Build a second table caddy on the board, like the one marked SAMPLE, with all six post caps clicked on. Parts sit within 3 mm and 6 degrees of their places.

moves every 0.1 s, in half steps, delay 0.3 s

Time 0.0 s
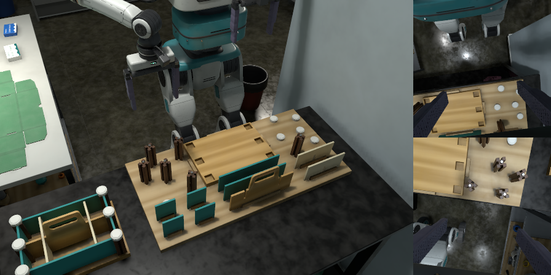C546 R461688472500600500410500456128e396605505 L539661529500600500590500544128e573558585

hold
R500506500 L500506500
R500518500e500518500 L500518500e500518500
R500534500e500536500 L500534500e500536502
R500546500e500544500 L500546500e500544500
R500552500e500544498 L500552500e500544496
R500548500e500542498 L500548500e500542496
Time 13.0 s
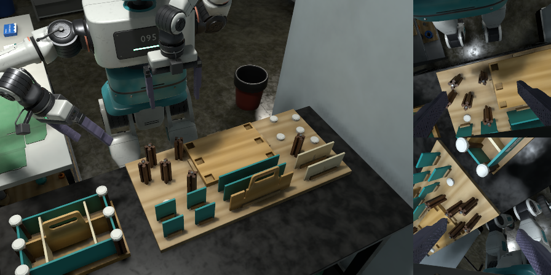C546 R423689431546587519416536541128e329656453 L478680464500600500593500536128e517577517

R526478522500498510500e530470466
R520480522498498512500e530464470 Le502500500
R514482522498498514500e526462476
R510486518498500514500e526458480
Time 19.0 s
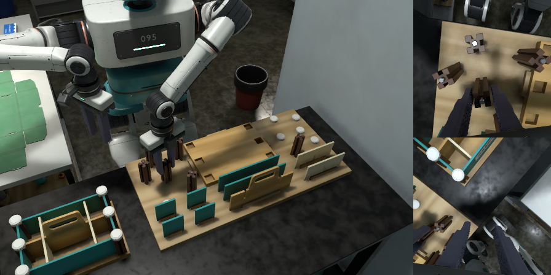C546 R424694438500600499415500553044e349625438 L471726435500600500573500569025e517613474

L506488506500498500500
L516478514500492500500
L538470533500480500500
R502500502 L557468549500470500500
R514504506500496500500 L567472559500466500500
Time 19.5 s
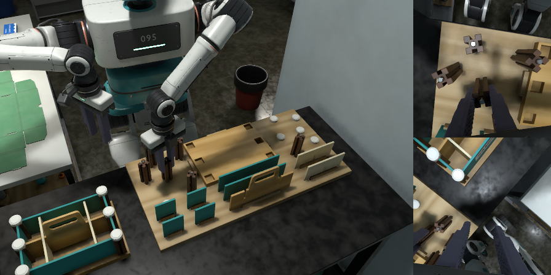C546 R424694438500600500415500553044e349625438 L472724435500600500572500570025e517612475

R530510512500492500500 L571478563502464500500e563468553
R556518521500488500500e560480475 L571482563502462500500e583490551
R578524529500482500500e586476465 L571486563502462498500e593506553
R589528537500478500500e605484463 L571488563502464498500e595516559
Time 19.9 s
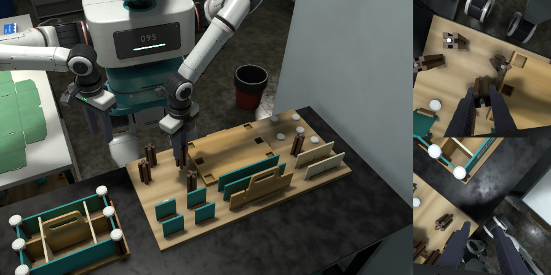C546 R426695439500600500414500551044e351625437 L485718446500600499554501584025e526603484

R593528539500478500500e612492470 L571490563502464500500e599528567
R595530539502478498500e614498476 L571492563502462500500e597538575
R597530539502476498500 L571494563502462498500e593550581
R595530537500476498500 L573496563502464498500e589562591
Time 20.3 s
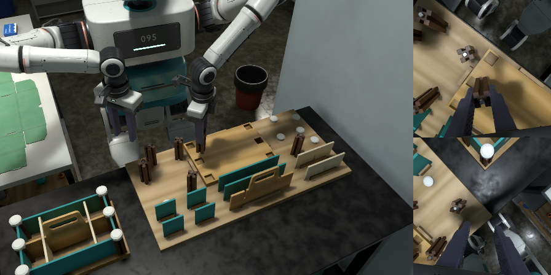C546 R443700445499600499408499539044e369621430 L500714460500600499528501596025e546603497

R593528537500478498500 L573498563502464498500e581574599
R586526535500480498500 L571500563502462500500e569584609
R572522529500482498500 L571504563502462500500e552592615
R552514519500488498500 L571506561502464498500e536594617
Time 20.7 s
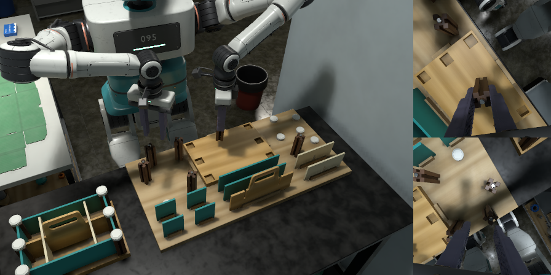C546 R465707453499600500403499522044e395621426 L516713474500600499500501600025e567614516

R530510512500494498500 L569510561502464498500
R512508506 L559514553502468498500
R504504500 L549518543502476498500
R500502498500500498500 L532520528502484498500
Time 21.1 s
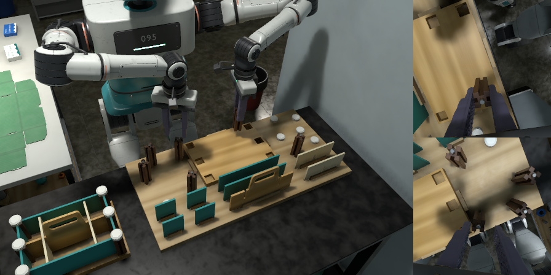C546 R479711459499600500401499511044e413624428 L532714487499600499471500596025e580634542

L516520514
L508514504500498498500
R500500498 L502506500
L500502500
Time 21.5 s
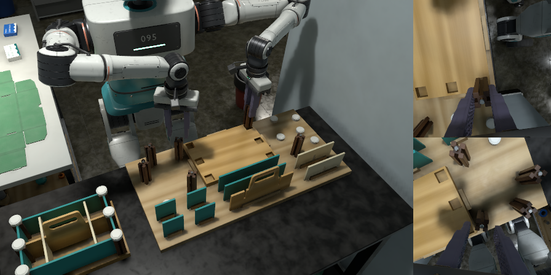C546 R480712460500600500401500510044e414625428 L541718495500600500456500590025e579646560

hold
hold
hold
L500502500
L500506500
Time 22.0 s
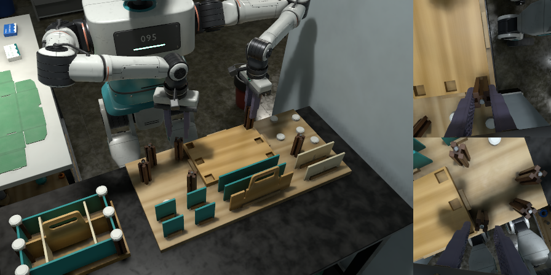C546 R480712459500600500401500511044e414625428 L542720496500600500455500590025e579647561

L500508500
L500510500
L500510500
L500510500
L500510500
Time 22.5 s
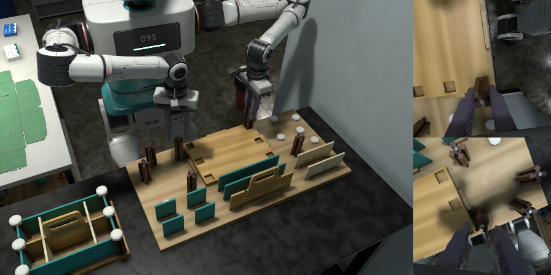C546 R480712459500600500401500511044e414625428 L542721496500600500455500590025e579647561

L500508500
L500504500
L500502500
hold
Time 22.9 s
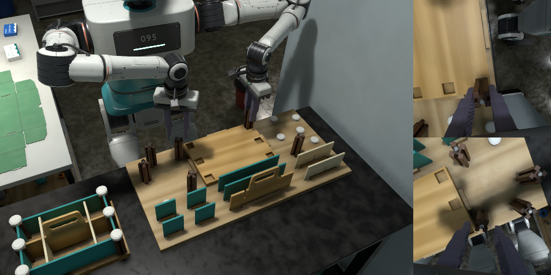C546 R480712459500600500401500511044e414625428 L542723496500600500455500590025e579647560

hold
R500518500
R500538500
R500552500
R502554500
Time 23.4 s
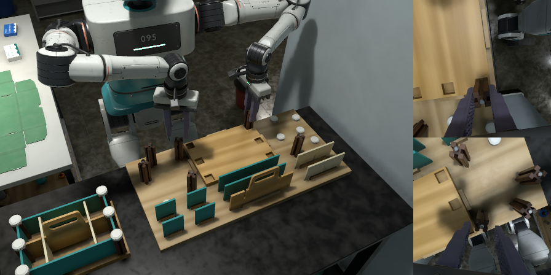C546 R480712459500600500401500511044e414625428 L542724496500600500455500590025e579647560

R500542500
R500526500
hold
R500502500
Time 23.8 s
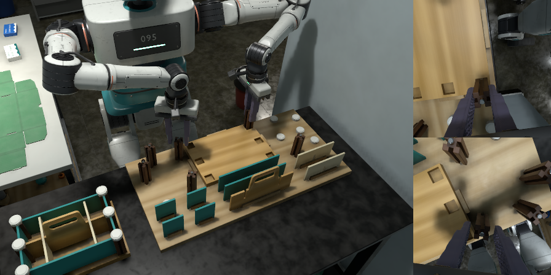C546 R480722459500600500401500511044e416631427 L542724496500600500455500590025e579648560

R500500500500500500460 L500500500500500500519
R500500500500500500460
R500500500500500500460
R500500500500500500466
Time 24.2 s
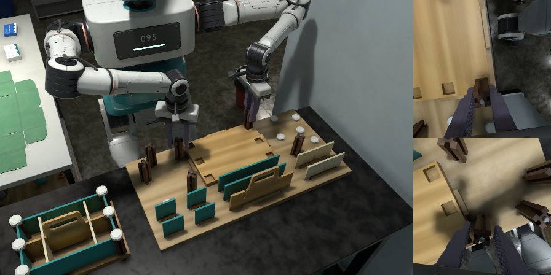C546 R480726459500600500401500511044e417633427 L542724496500600500455500590025e579648560

hold
hold
R500498500 L500498500
R500488500 L500488500
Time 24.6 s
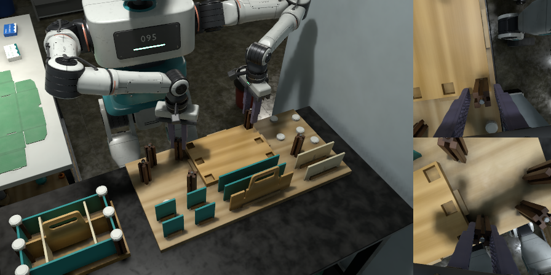C546 R480726459500600500401500511025e417633427 L542724496500600500455500590044e579648560

R504474496500498500500 L500472500
R516462484500488500500 L500454500
R532458470500480500500 L504442498500498500500
R545466459500474500500 L522448484500494500500
R555476453500468500500 L542460471500488500500
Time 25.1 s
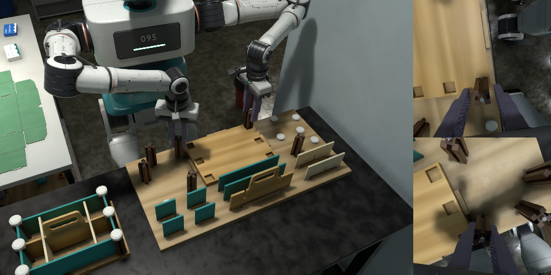C546 R480723459500600500400500510025e416631427 L542721496500600500455500589044e579647561

R557486449500466500500 L563476457502480500500
R557494451498466500500 L577490447502476500500
R555502451498466498500 L581500443500474500500
R551506453498468498500 L583506445500474500500
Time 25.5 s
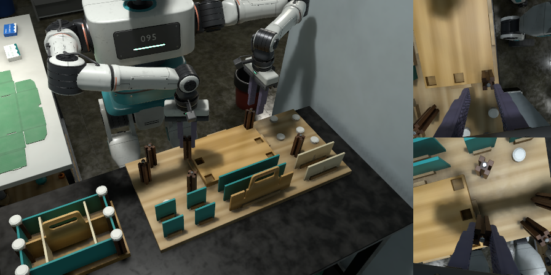C546 R489716450500600501400500490025e419631428 L547710492500600499451501587044e579646560

R543510459498474498500 L583510443500474498500
R534514468498480500500 L581512443498476498500
R522516480498486500500 L571512451498478498500
R512514490500492498500 L559510461498482498500
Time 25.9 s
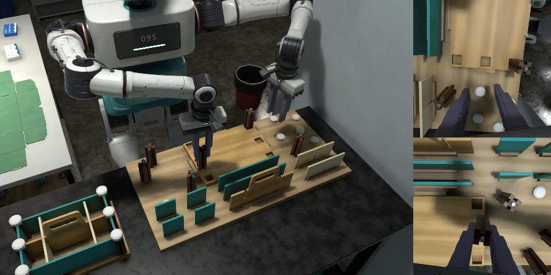C546 R501715440499600501406500466025e427636431 L564709480499600501435499576044e580642553

R504510494 L540508473498488498500
R500508498 L524506482498492498500
L512506492
L504506498
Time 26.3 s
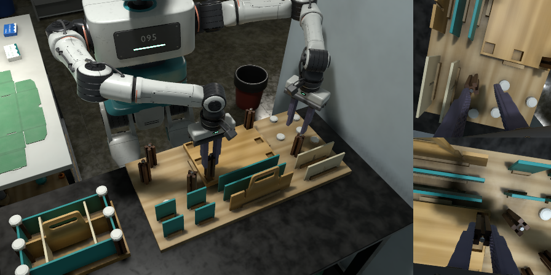C546 R506719435500600500411500455025e432640433 L579711469499600500423499564044e581639544

hold
hold
hold
hold
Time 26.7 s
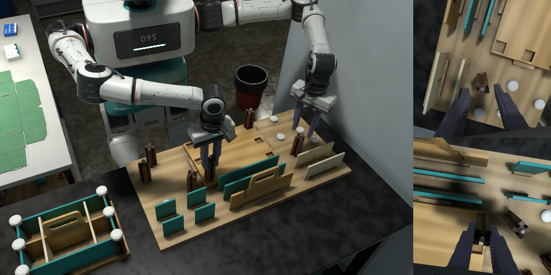C546 R506720434500600500411500455025e432640433 L582712467500600500421500562044e581639542

R500502500
R502506500
R500510500
R500512500
R500512500
R500510500
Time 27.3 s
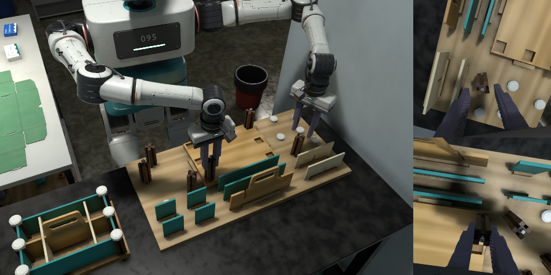C546 R506720434500600500411500455025e432641433 L582712467500600500421500562044e581639542

R500510500
R500508500
hold
hold
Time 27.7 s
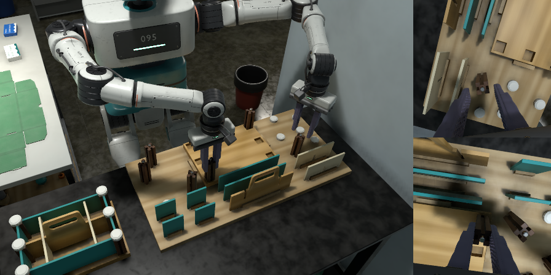C546 R506723434500600500411500455025e432642433 L582712467500600500421500562044e581639542

hold
L500518500
L500538500
L500552500
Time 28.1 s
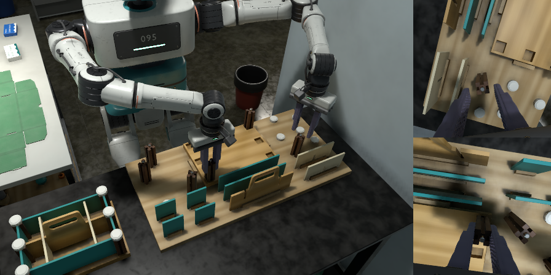C546 R506724434500600500411500455025e432643433 L582712467500600500421500562044e581639542

L500554500
L500542500
L500524500
L500510500
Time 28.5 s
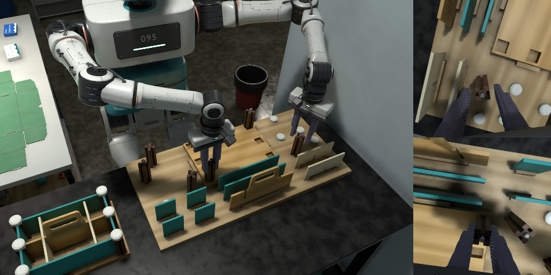C546 R506724435500600500411500455025e432643433 L582721467500600500421500562044e581641542

hold
hold
R500500500500500500519 L500500500500500500460
L500500500500500500460
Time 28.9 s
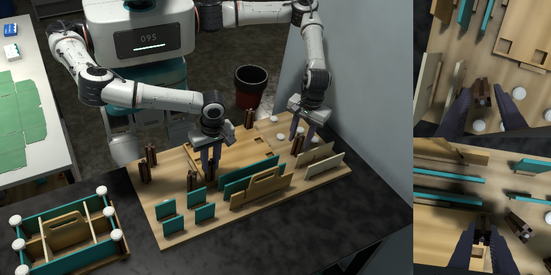C546 R506724434500600500411500455025e432643433 L582726467500600500421500562044e581643541

L500500500500500500460
hold
L500500500500500500475
hold
R500498500 L500498500
R500486500 L498488502
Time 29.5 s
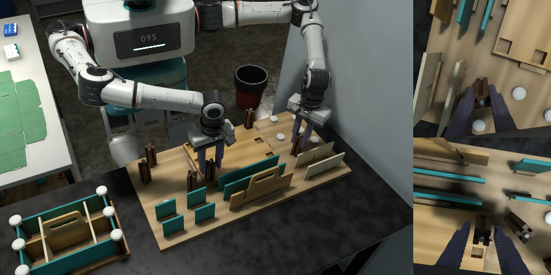C546 R506724434500600500411500455044e432643433 L582726467500600500421500562025e581643541

R500470500 L490476504500504500500
R500452500 L468464510500514500500e498486510
R494442500500498500500e492460502 L446460517500522500500
R470446500500490500500e470460490 L430466523500528500500
R444460497500484500500 L420476527502532500500
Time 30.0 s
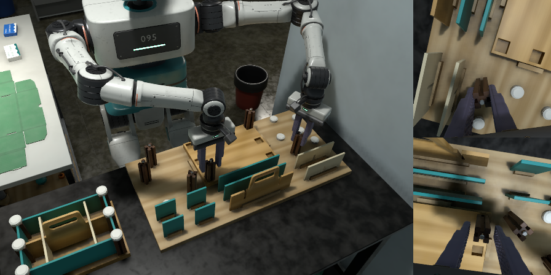C546 R506720434500600500411500455044e432641433 L581723468500600499422500563025e581642542

R418478495500476500500 L418488527502532502500
R402490495500470502500 L424498527502530502500
R398500497500470502500 L436506523502526502500
R398504497502470502500 L448512517502520502500
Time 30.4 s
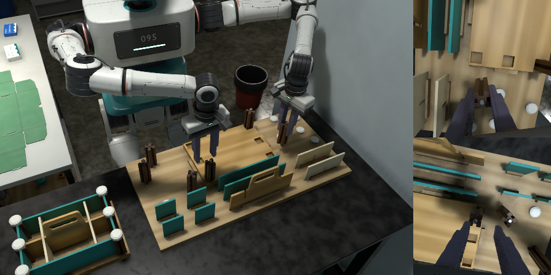C546 R500709434500600500414500449044e425633430 L567716472501600499436501577025e581640546

R398510497502468502500 L466516510500512502500
R400512497502470502500e406500491 L484514504500506500500
R410512497500474502500 L496510502
R426510497500478502500 L500508500
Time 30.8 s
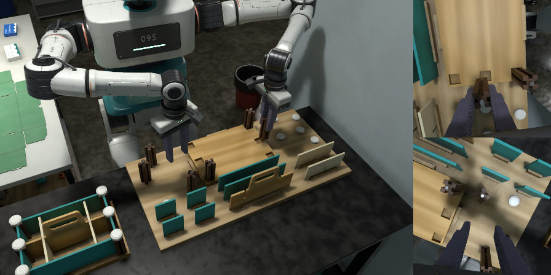C546 R478709434501600499428500431044e404632424 L553717478500600500453500588025e581641547

R448508499502484502500 L500504500
R468506500502490502500
R486506500500496502500
R496506500
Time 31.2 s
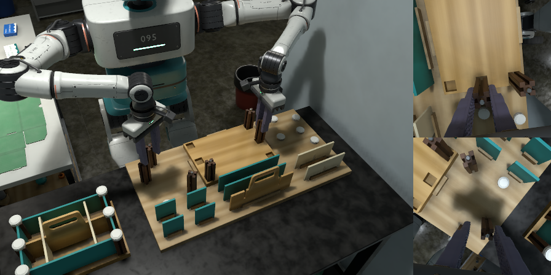C546 R459711433501600499443500418044e384632423 L550719478500600500455500589025e581641546

R500504500
hold
hold
L500502500
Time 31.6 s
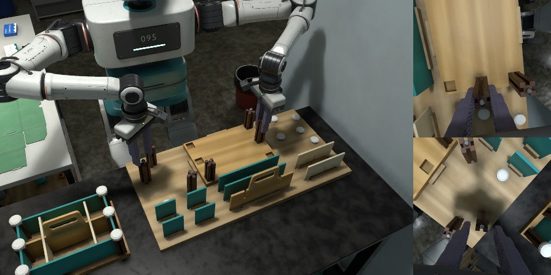C546 R454712433500600500447500415044e381633423 L550720478500600500455500589025e581641546

L500504500
L500506498
L500508498498502500500
L500510500
L500510502500500500500
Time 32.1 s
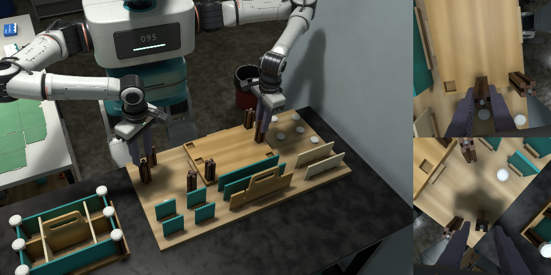C546 R454712433500600500447500415044e381633423 L550720478500600500455500589025e581641546

L500512500
L500512500
L500508500
hold
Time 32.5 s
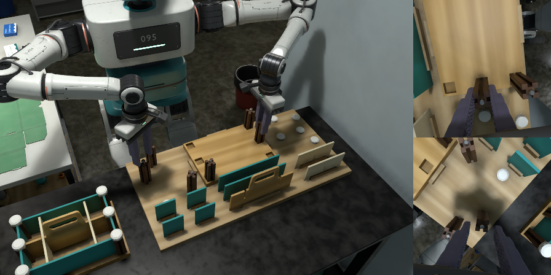C546 R454712433500600500447500415044e381633423 L550722478500600499456501590025e581642546

hold
hold
R500518500
R500538500
R500552500
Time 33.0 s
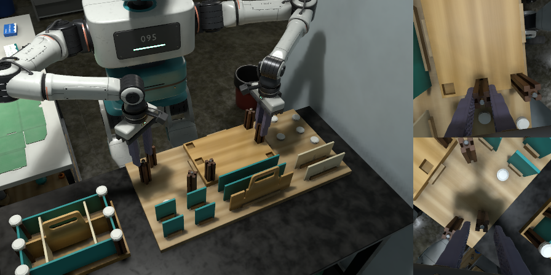C546 R454712433500600500447500415044e381633423 L550724478500600500456500590025e581642545

R500554500
R500542500
R500526500
hold
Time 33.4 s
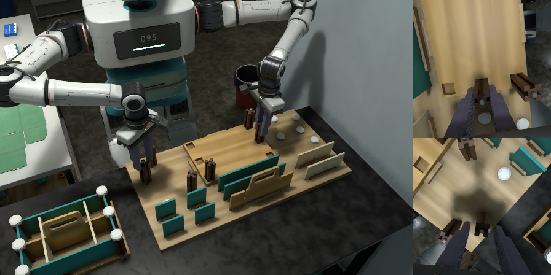C546 R454719433500600500447500415044e382637422 L550724478500600500456500590025e581642545

R500502500
R500500500
R500500500500500500460 L500500500500500500519
R500500500500500500460
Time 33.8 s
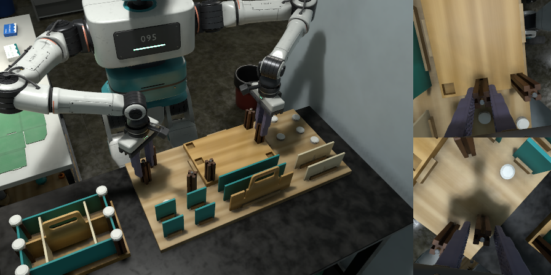C546 R454726433500600500447500415044e382641422 L550724478500600500456500590025e581642545

R500500500500500500460
hold
R500500500500500500463
hold
R502496502500502500500 L500494500
R508486508500504500500 L500484500
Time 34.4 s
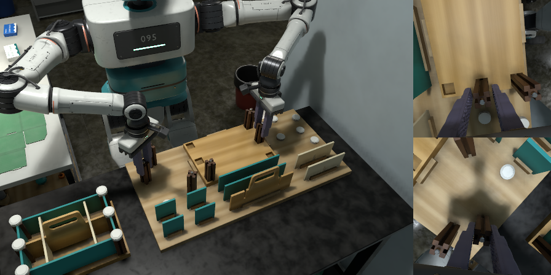C546 R454726433500600500447500415025e382641422 L550724478500600500456500590044e581642545

R522478522500508500500e526480500 L500464500
R539474543500518500500 L500442500
R553474559500524500500 L500424500
R561476567500528500500 L500416502
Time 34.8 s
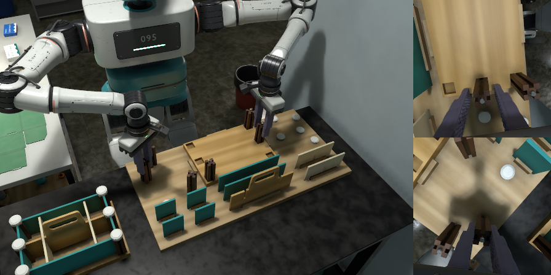C546 R455724434500600500445500416025e383640422 L550722478500600500456500590044e581642546

R565482569500530500500 L502418502
R567486571500530498500 L502430502
R567490571502530498500 L502450502
R563492569502528498500e582490525 L502468500e496484498
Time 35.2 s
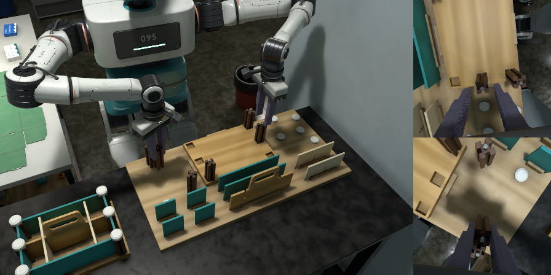C546 R466719445499600500432499427025e397636422 L550706478500600499456501590044e581639547

R557498561500526498500 L502484500
R547504551500522498500 L500498500
R534510536502516498500
R520512520502508500500
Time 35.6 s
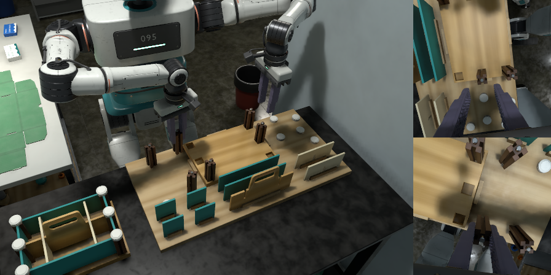C546 R481717461499600500417499444025e416634426 L551694478500600499456501590044e580636547

R508510508500504500500
R502508502
hold
R500502500
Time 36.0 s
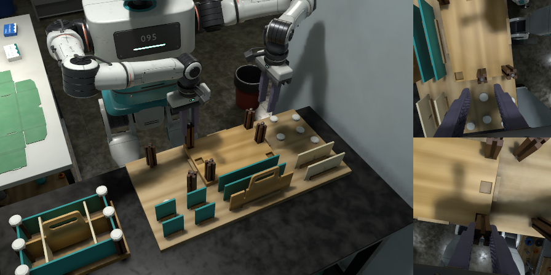C546 R488718469500600500411500455025e426635431 L551694478500600500456500590044e580635547

hold
hold
hold
R500502500
R500504500
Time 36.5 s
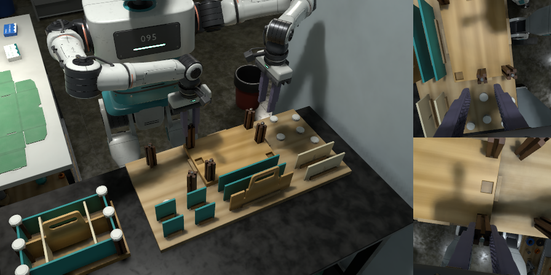C546 R489720469500600500411500455025e427635431 L551694478500600500456500590044e580635547

R500506500
R500508498
R500510498
R500510500
R500510500
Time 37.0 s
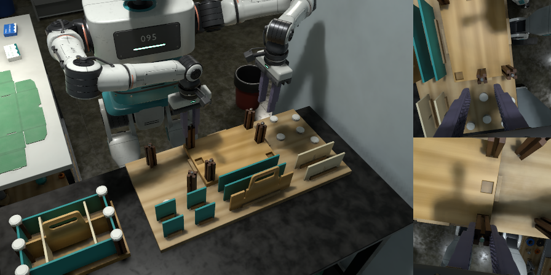C546 R489721469500600500411500455025e427635431 L551694478500600500456500590044e580635547

R500510500
R500508500
hold
hold
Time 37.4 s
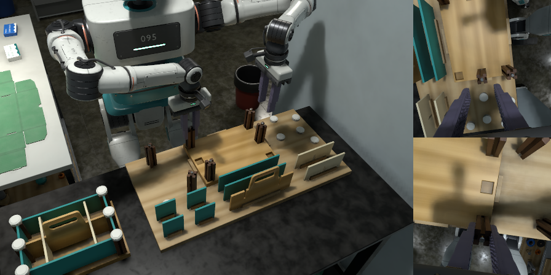C546 R489723469500600500411500455025e427637431 L551694478500600500456500590044e580636547

hold
R500500500500500500511
hold
hold
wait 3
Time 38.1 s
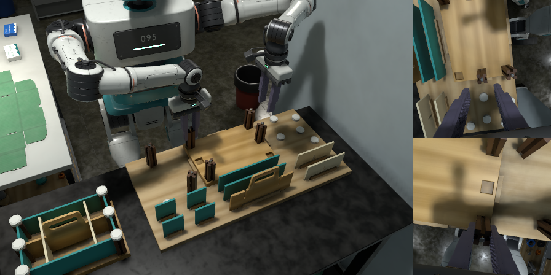C546 R489724469500600500411500455025e427637431 L551694478500600500456500590044e580636547

R500494500 L494502496500498500500
R500482500 L484504486500494500500
R500464500 L468508470500486500500
R500444500 L451512451500476500500
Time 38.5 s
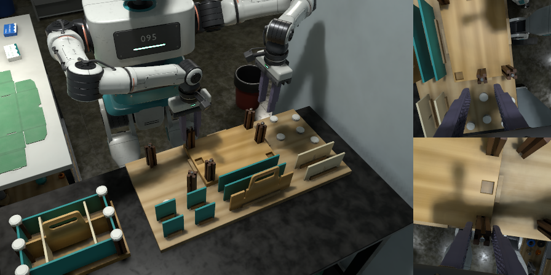C546 R489724469500600500411500455036e427637431 L551694478500600500455500589044e580636547

R488440492500496500508 L437516439500470500500
R468450480500490500500 L429518433500468500500e477462404
R446468469500484500500 L425518429500466502500e469464402
R429486459500480500500 L425518429498466502500
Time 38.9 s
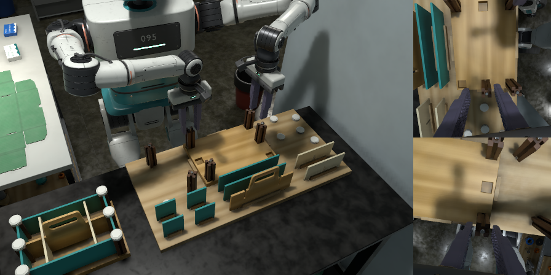C546 R489714469500600500411500455036e426633431 L542696470500600500444500583044e579632538

R419500451500478502500 L425520429498466500500
R417508451500478502500e408504479 L425520429498466500500
R425512455500478502500e412506485 L425520429498466502500
R437512461500482502500e426508491 L427520429498466502500
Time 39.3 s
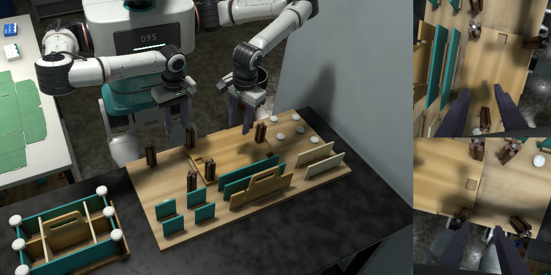C546 R476708462501600500417500444044e413630426 L526701455500600501425500566044e573624516

R450512471500486502500 L427520429498466500500
R468508482500490500500 L427522429498468500500
R484506490 L433522435498470500500
R494506496 L441520443498472500500
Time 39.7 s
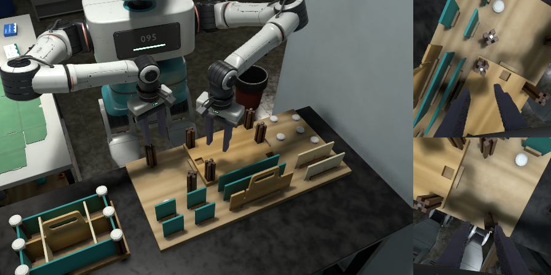C546 R460711452500600500427500432044e393632423 L509705440500600501410500544044e560623496

R498504500500500502500 L455516455496480502500e452506463
R500502500 L472514472496488502500
L488510486498494500500
L496508494
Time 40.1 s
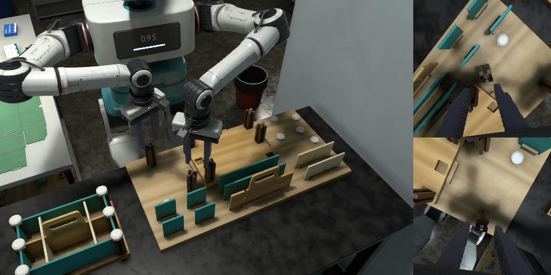C546 R457712450500600500429500430044e388633423 L495710427500600501403500523044e546625481

hold
hold
L502500500
hold
